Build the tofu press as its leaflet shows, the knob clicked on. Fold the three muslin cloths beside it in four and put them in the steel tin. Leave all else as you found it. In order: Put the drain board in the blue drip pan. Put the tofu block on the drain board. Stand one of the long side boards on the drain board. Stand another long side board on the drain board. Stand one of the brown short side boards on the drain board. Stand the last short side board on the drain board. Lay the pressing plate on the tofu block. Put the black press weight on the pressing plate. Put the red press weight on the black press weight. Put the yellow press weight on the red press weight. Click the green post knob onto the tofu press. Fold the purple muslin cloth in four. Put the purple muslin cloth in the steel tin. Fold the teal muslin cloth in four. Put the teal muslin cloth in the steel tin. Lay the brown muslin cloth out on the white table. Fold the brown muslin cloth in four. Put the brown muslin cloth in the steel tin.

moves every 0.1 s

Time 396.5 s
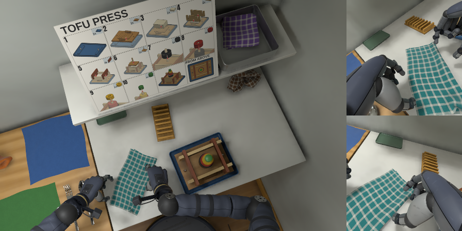C573 R477777265465593497494501600037t515511625i515582625m506544574r490540566l479539559e576742237 L440776255535593494487498401036t515489624i515418625m507457574r490460566l479461559e382684181

R499502497501504500500 L505502505500507499500e507487522
R499503496501504500500 L504501505500507499500e509484524
R497503496500505500500 L503502510501507501500e507497516
R495504497500506500500 L503503513501508501500
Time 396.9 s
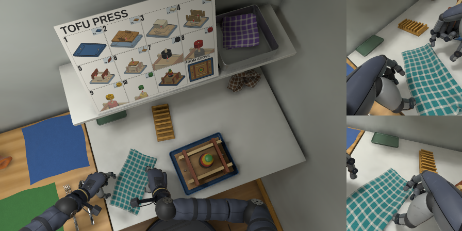C573 R476778264464593500501500600037t515511625i515582625m506544574r490540566l479539559e574744234 L441777258535593491477499403036t515489624i515418625m507457574r490460566l479461559e385679190

R494505496500506500500 L506505512501509500500
R493506495500506500500 L507506511501508499500
R493506496500506500500 L510507512500507500500
R495505497499506500500 L510508512500505500500
